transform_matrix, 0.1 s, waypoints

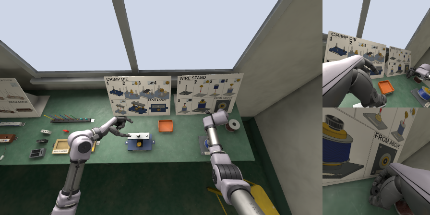R 592 -395 17, 0 0 -100, 72 -69 0, 23, tips 15 26 125, 22 64 126, 5 65 125, -11 40 66, -27 38 59. L 441 172 232, -7 -82 -57, -100 9 0, 37, tips 15 -11 125, 24 -81 126, 5 -44 74, -11 -40 66, -27 -38 59. Base. Head 0 62. Camera 224 0 872, 47 0 -88, 0 -100 0
right matrix: 0.693 0.721 0.000 0.592 0.721 -0.693 0.001 -0.395 0.000 -0.001 -1.000 0.017; gripper: 0.023; thumb: 0.015 0.026 0.125; index: 0.022 0.064 0.126; middle: 0.005 0.065 0.125; ring: -0.011 0.040 0.066; little: -0.027 0.038 0.059
left matrix: -0.049 -0.996 -0.071 0.441 -0.570 0.087 -0.817 0.172 0.820 0.000 -0.572 0.232; gripper: 0.037; thumb: 0.015 -0.011 0.125; index: 0.024 -0.081 0.126; middle: 0.005 -0.044 0.074; ring: -0.011 -0.040 0.066; little: -0.027 -0.038 0.059
base: 0.000 0.000 0.000
head: 0.001 1.082

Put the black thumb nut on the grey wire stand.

right matrix: 0.693 0.721 -0.001 0.591 0.721 -0.693 0.001 -0.395 0.000 -0.001 -1.000 0.017; gripper: 0.007; thumb: 0.016 0.039 0.121; index: 0.022 0.059 0.124; middle: 0.005 0.061 0.123; ring: -0.011 0.040 0.063; little: -0.027 0.038 0.057
left matrix: -0.050 -0.996 -0.079 0.441 -0.570 0.093 -0.816 0.173 0.820 0.004 -0.572 0.232; gripper: 0.036; index: 0.024 -0.081 0.125; little: -0.027 -0.038 0.060
head: -0.011 1.083
